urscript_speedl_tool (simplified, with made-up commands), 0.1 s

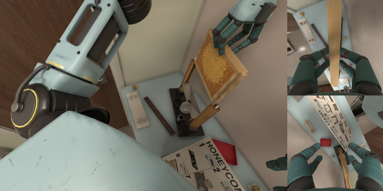R 264 229 -22, 0 100 0, -97 0 25, 68, tips 18 -42 131, 19 42 131, -19 42 131, -19 -43 131. L 256 216 321, -1 100 -1, 100 1 4, 19, tips 19 16 130, 19 -19 131, -19 -19 131, -19 16 130. Base. Camera 1519, 0 84 55, 100 0 0

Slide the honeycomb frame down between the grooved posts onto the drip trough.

right: speedl(in_tool([0.000, 0.000, 0.000, 0.00, 0.00, 0.00]), a=5)
right: rq_move(98)
right: set_thumb([0.000, 0.000, 0.000])
right: set_index([0.000, 0.000, 0.000])
right: set_middle([0.000, 0.000, 0.000])
right: set_ring([0.000, 0.000, 0.000])
left: speedl(in_tool([0.002, 0.001, 0.027, 0.00, 0.00, 0.00]), a=5)
left: rq_move(247)
left: set_thumb([0.000, 0.000, 0.000])
left: set_index([0.000, 0.000, 0.000])
left: set_middle([0.000, 0.000, 0.000])
left: set_ring([0.000, 0.000, 0.000])
set_base([0.000, 0.000, 0.00])
